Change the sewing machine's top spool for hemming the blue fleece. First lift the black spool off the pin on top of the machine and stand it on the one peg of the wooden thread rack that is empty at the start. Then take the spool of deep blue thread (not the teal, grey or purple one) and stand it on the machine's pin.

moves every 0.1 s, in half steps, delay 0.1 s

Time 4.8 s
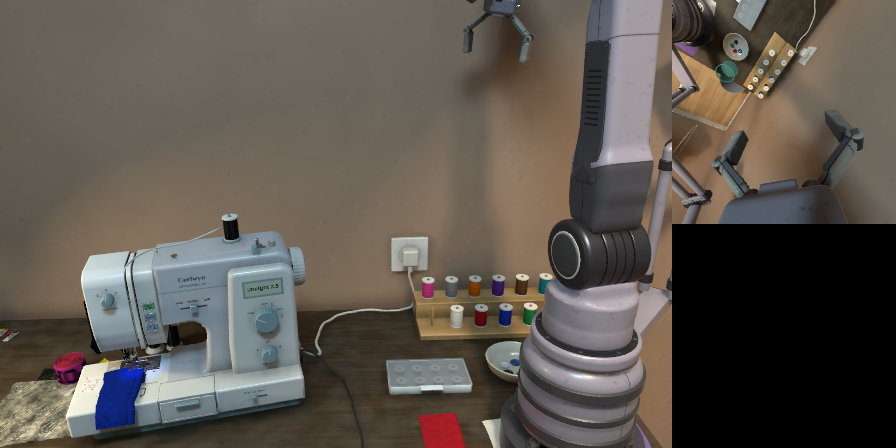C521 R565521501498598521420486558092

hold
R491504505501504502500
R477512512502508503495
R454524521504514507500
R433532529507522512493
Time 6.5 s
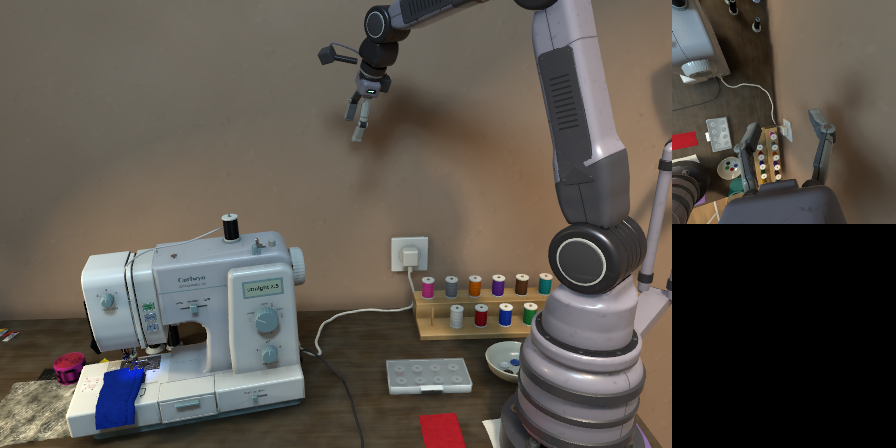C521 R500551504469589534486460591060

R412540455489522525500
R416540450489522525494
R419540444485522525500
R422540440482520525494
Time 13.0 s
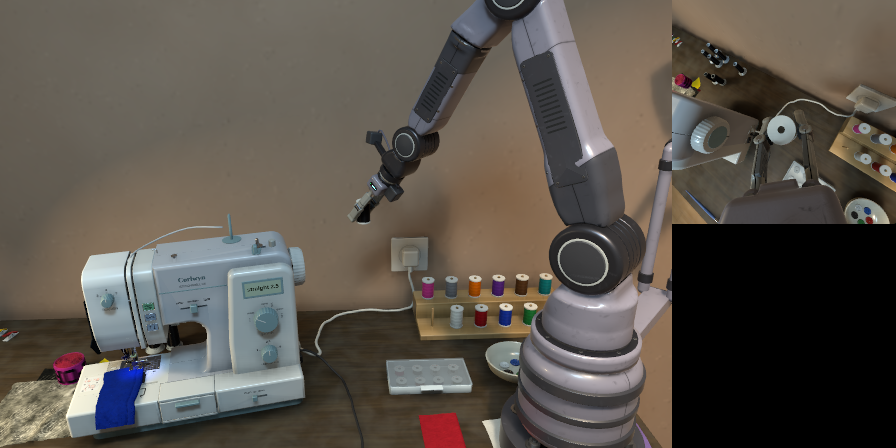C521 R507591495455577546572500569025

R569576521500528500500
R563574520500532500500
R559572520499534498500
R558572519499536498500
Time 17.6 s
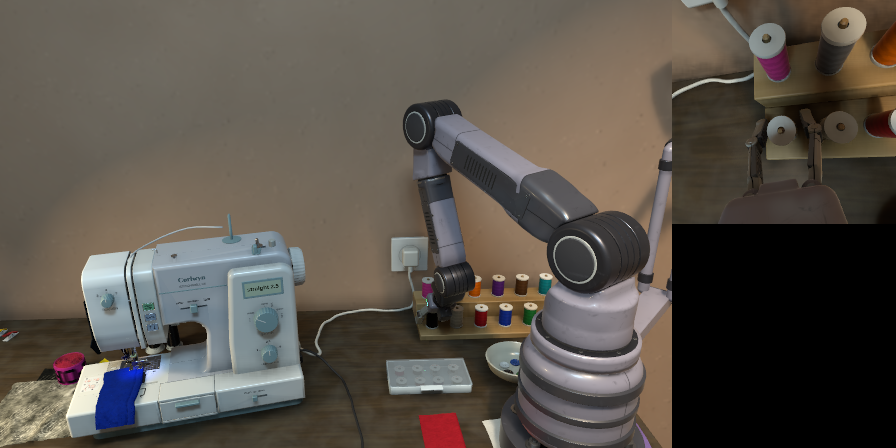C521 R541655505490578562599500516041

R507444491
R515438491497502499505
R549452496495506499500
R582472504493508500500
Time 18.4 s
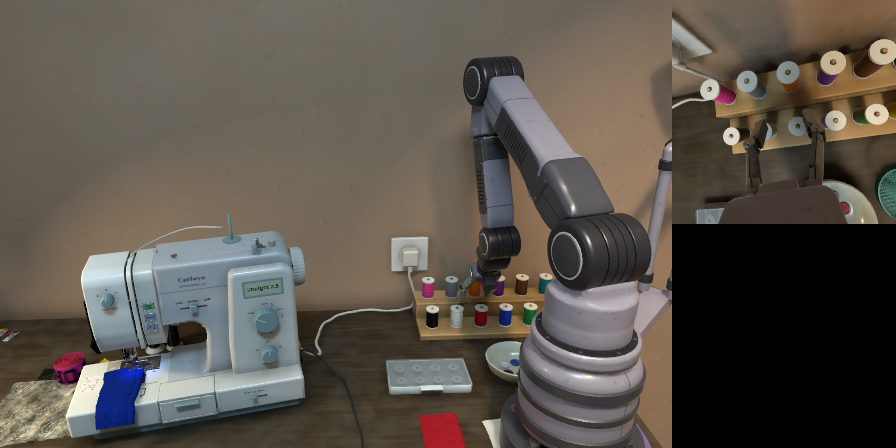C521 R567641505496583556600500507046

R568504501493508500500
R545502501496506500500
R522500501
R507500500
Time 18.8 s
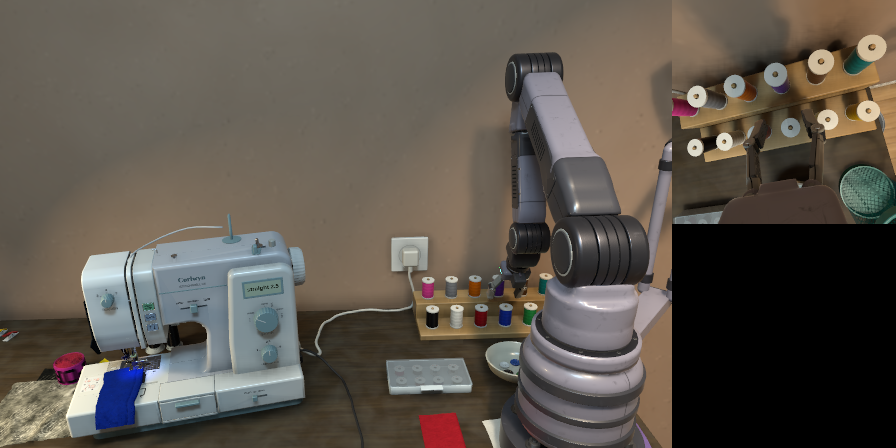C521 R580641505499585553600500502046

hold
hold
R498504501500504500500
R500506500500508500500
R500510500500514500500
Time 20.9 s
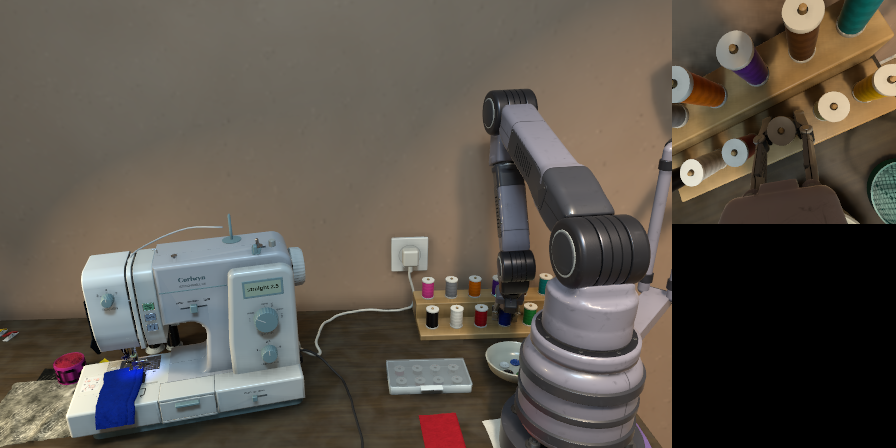C521 R581655505510585552598500481026

hold
hold
hold
R500490500
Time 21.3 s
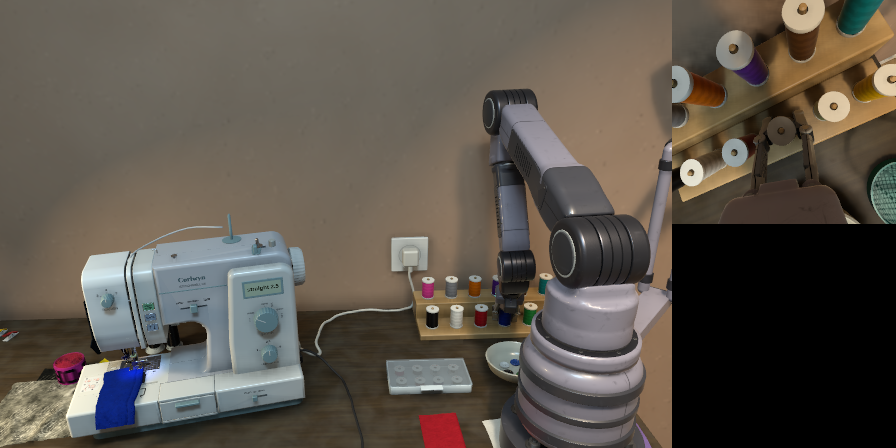C521 R581655505510585552598500481025

R500478500
R500468500
R501460502
R501458502
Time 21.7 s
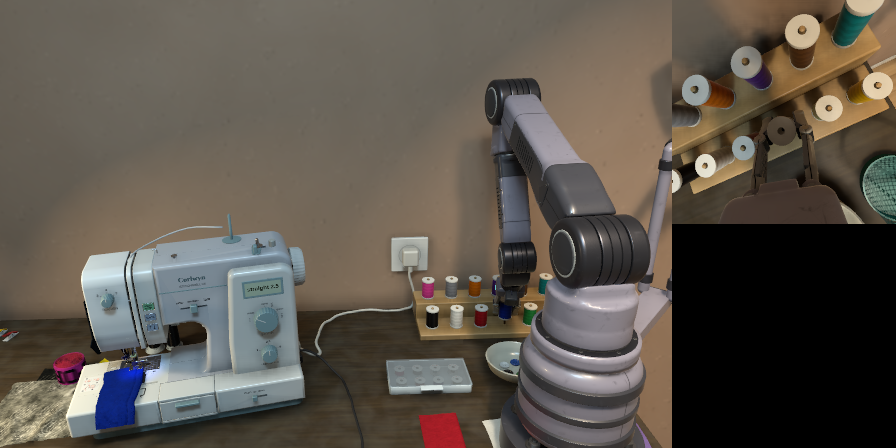C521 R581649505510585552598500481025

R500460500
R500466500
R500476500
R500488500
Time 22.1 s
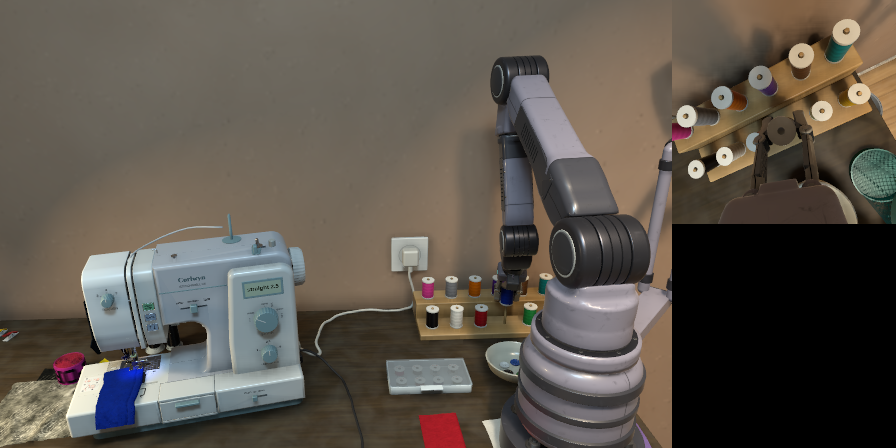C521 R581641505510585552598500481025

hold
hold
R494480501498498501500
R484458505497494499500
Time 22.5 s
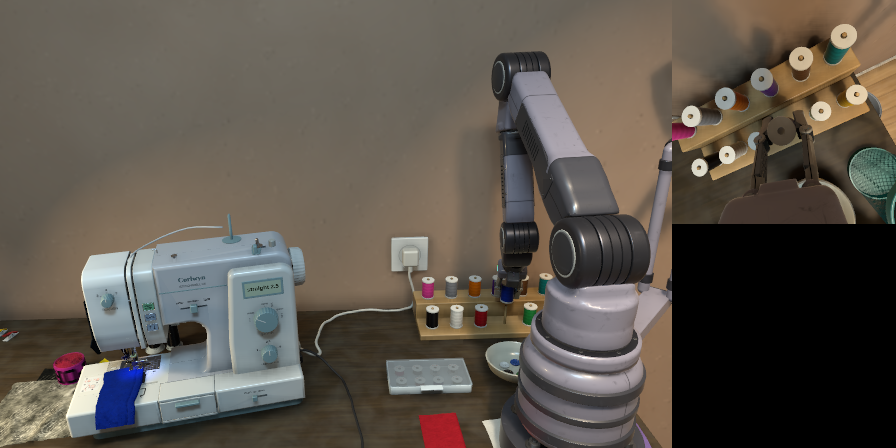C521 R581640505510585552598500481025

R463440508500484500500
R442430512500474500500
R431432513500466500500
R427440511503462501500
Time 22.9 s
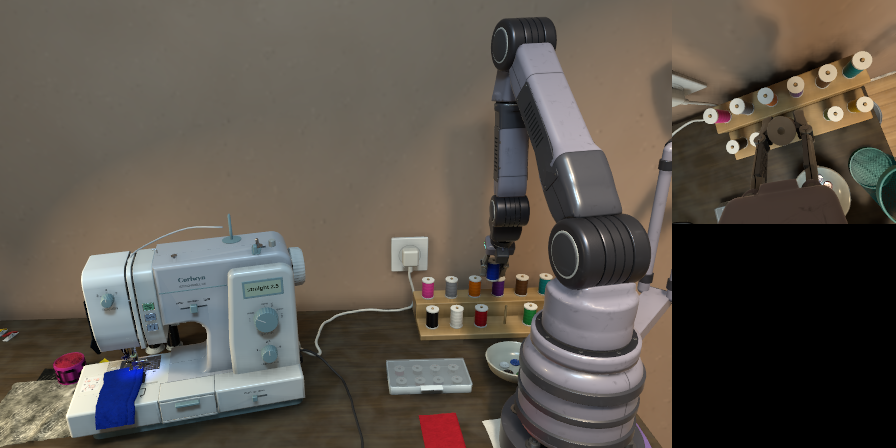C521 R571626507503585553600500496025

R424446506503462501500
R424446501500462500500
R420444499498462501500
R414440496499464503500
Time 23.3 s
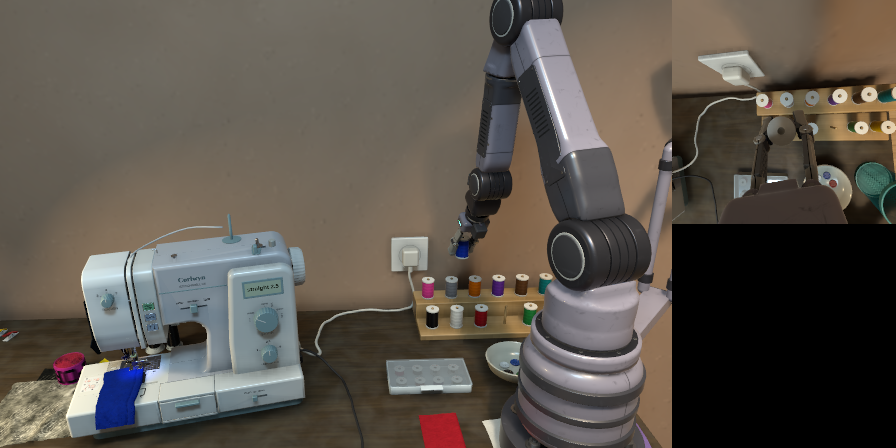C521 R554614507487585552597500525025

R411440488501468502500
R409440485500470500500
R409440480500472500500
R409440478500474500500
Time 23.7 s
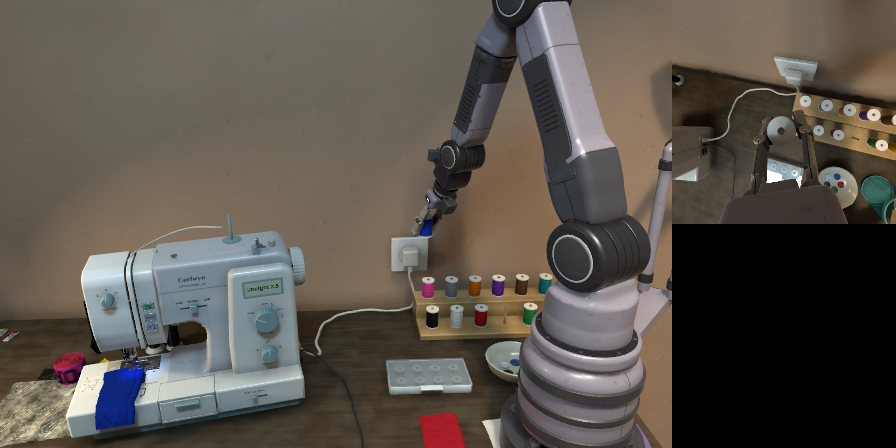C521 R534600505475585547588500548025

R408440471500474500500
R409440466501474502500
R411440460501474502500
R411442458500474500500
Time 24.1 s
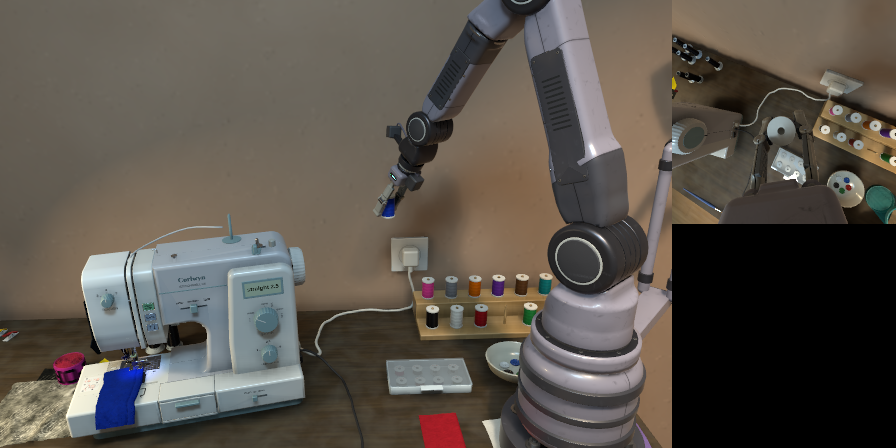C521 R515587498466584542577500564025

R410446456498474501500
R409452454498472501500
R405460459500472500500
R401468464500474500500
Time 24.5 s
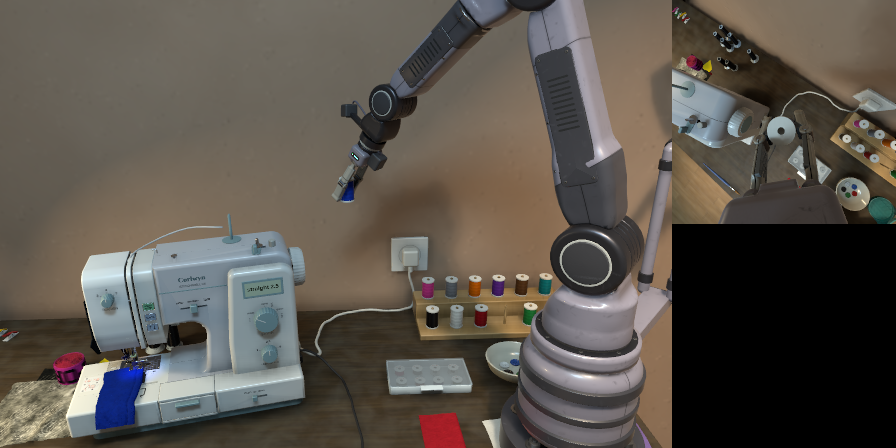C521 R495575488458585533562500579025

R397480469501474502500
R395492472499476503500
R394500475498478501500
R394502475500478500500
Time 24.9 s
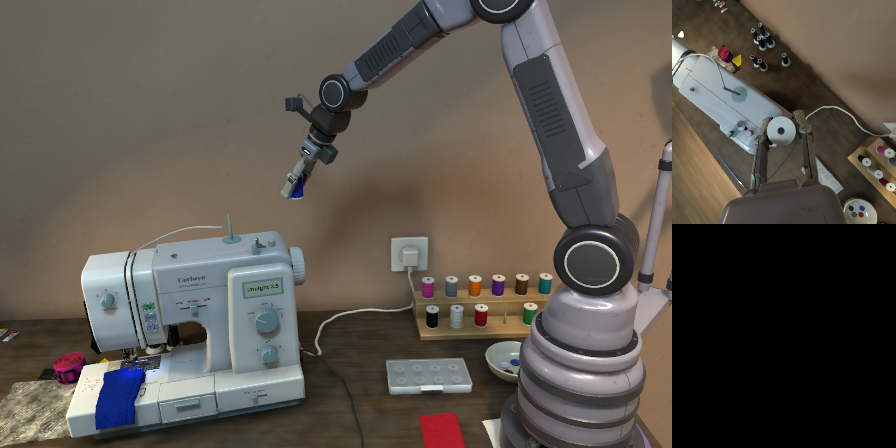C521 R472572481452584525546500589025

R396502471500480500500
R403502467501484502500
R427502472501488502500
R454502481498492501500
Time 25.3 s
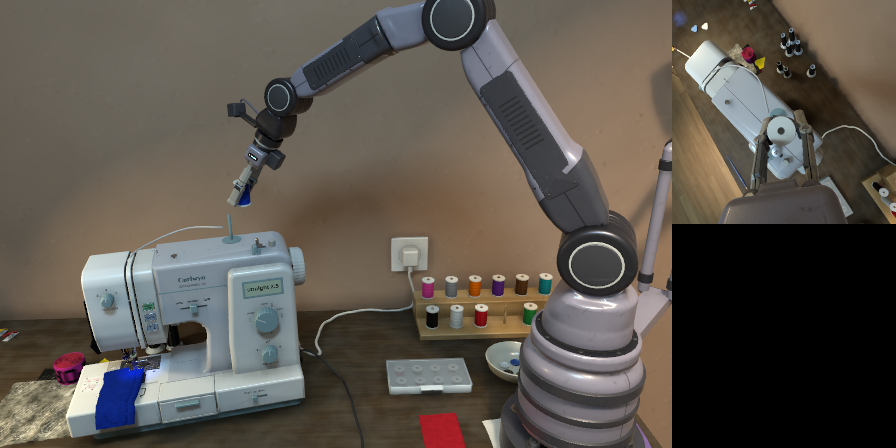C521 R450572474450584518533500594025

R476500491498496501500
hold
hold
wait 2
R501508502501498497500
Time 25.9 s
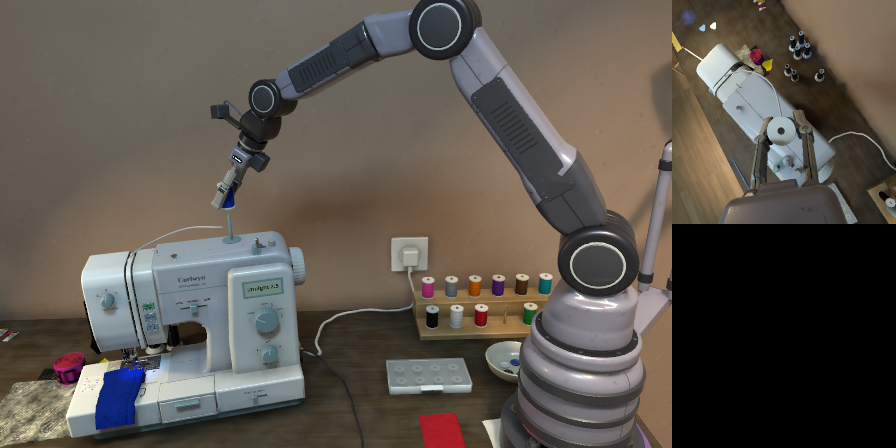C521 R446572472449584516531500595025

R501514502502496496500
R500512500
R502510499
R502510499
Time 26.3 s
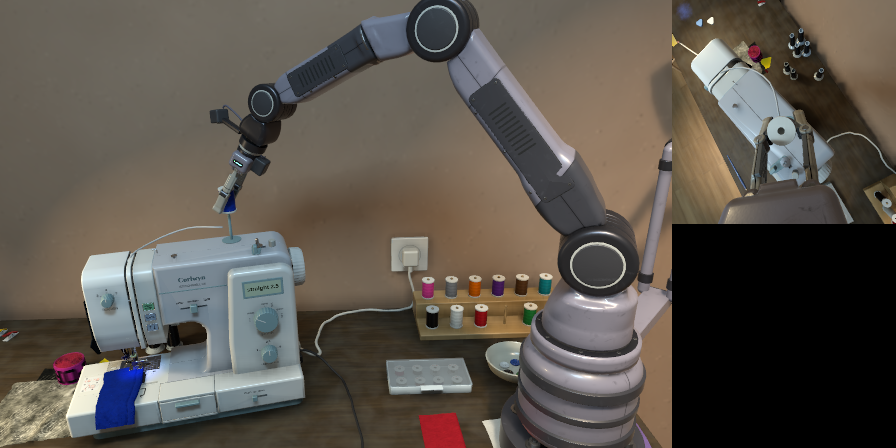C521 R446574473450585516529499596025

R500510500
hold
hold
hold
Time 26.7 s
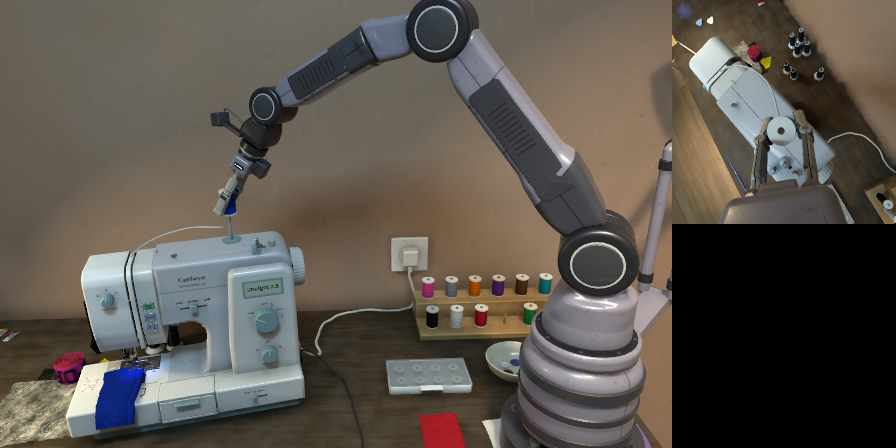C521 R446575473450585516529499596025

R501506497
R502506496
hold
hold
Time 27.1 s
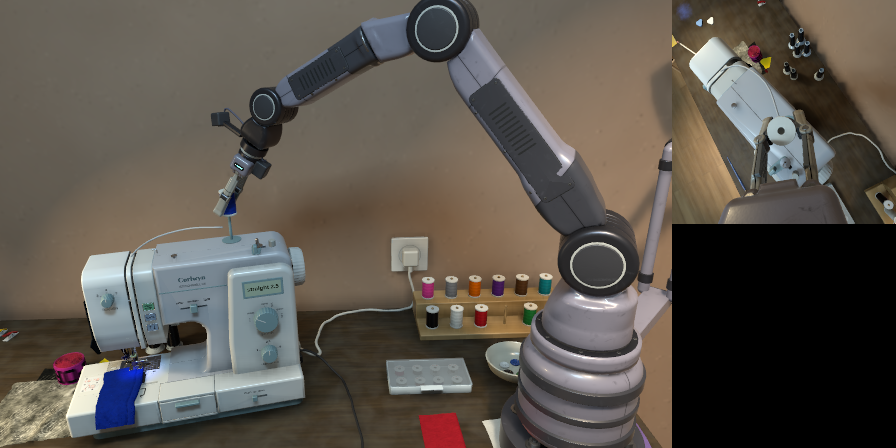C521 R446575472449585517529499596025

R500506500
R498506501
R498506504499500498500
R496504505
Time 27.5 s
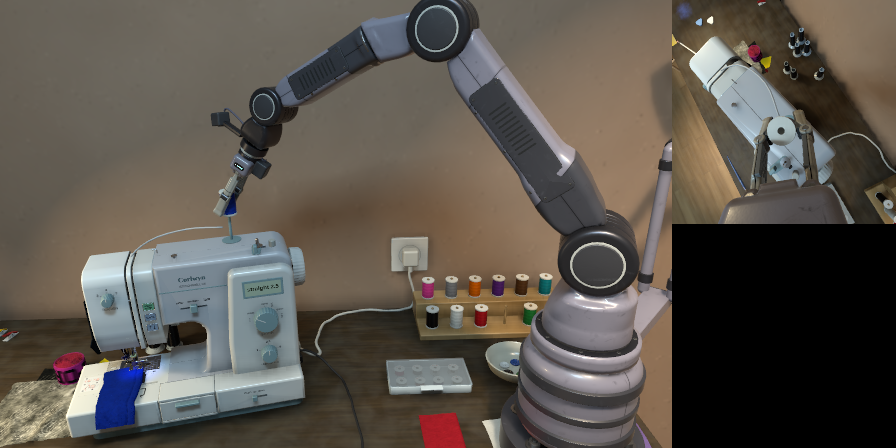C521 R446575472450585516529499596025

hold
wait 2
R498504501
R497504499
hold
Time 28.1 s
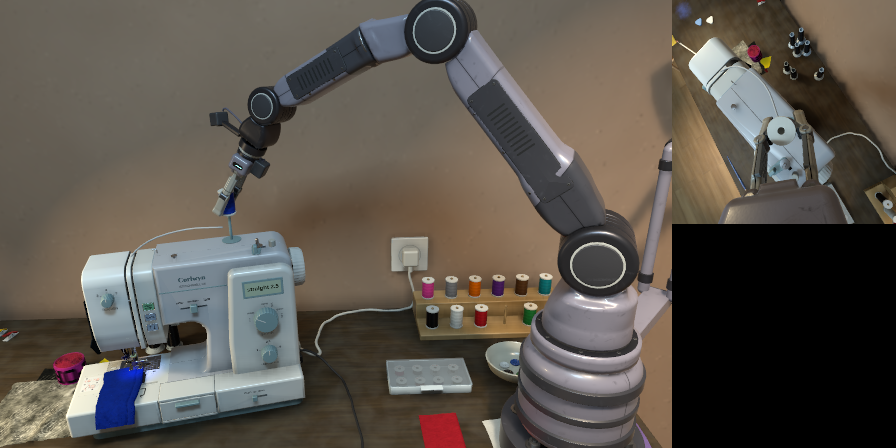C521 R445575473450585516529499596025

hold
R499504498
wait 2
R500504496
R503504493
R505504492
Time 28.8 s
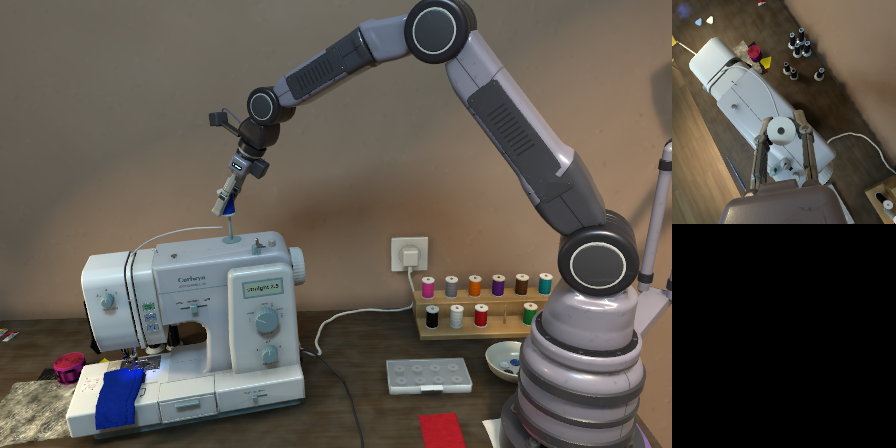C521 R445575472450585516529499596025

R506504494
hold
R504500495499498498500
hold
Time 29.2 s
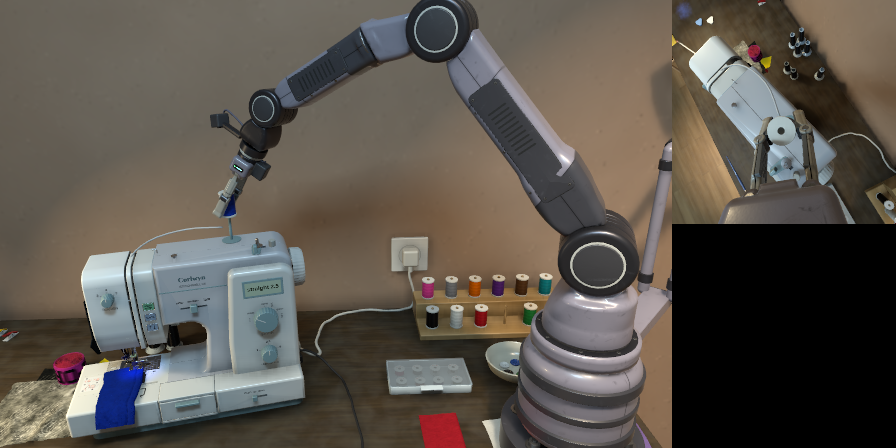C521 R446576472449585517529498596025

hold
R505508497498498497500
R505516497500496496500
R505522497500496493500
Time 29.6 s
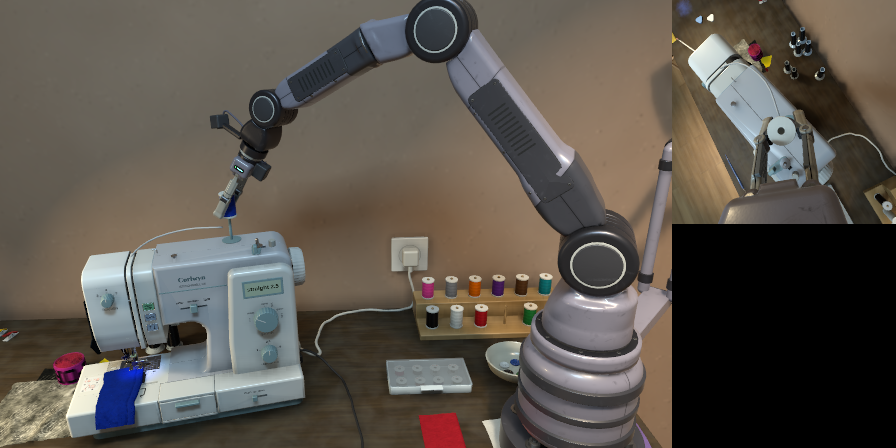C521 R446577472450585516527498596025

R505524497
R505524497
R506520499
R506514499
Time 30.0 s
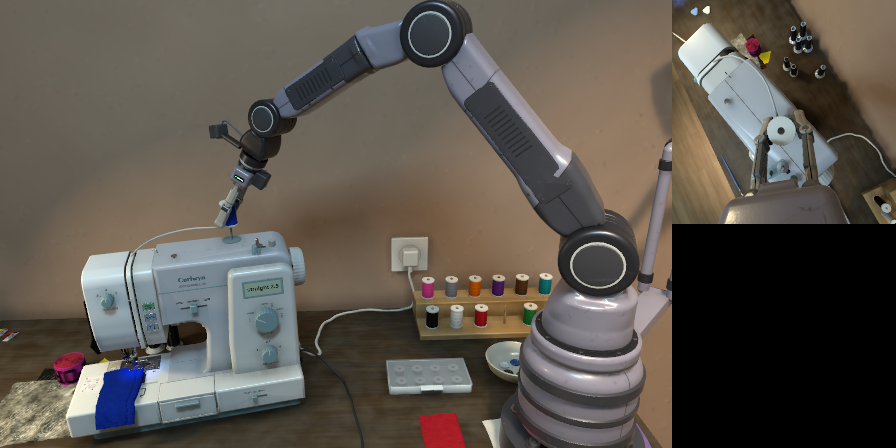C521 R446580472451586516526497597025

hold
R505510497
hold
hold
R505512497499500498500
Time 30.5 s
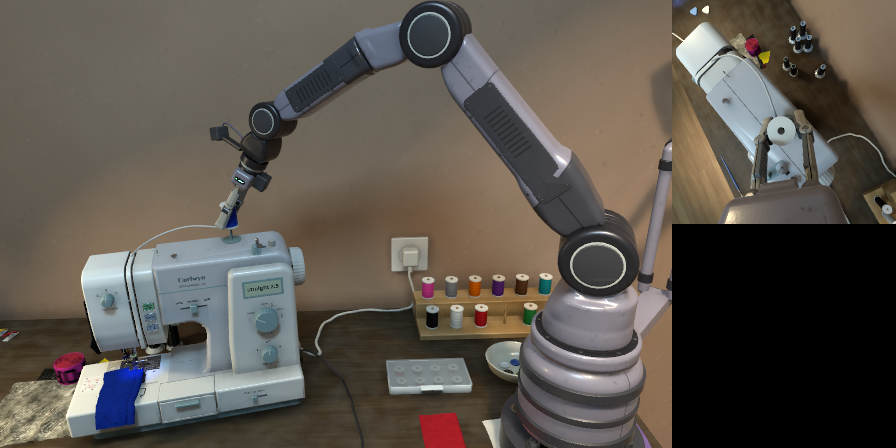C521 R446581472451586516526497596025

R505520497497502499500
R505526497497504499500
R505532497497504499500
R504532495
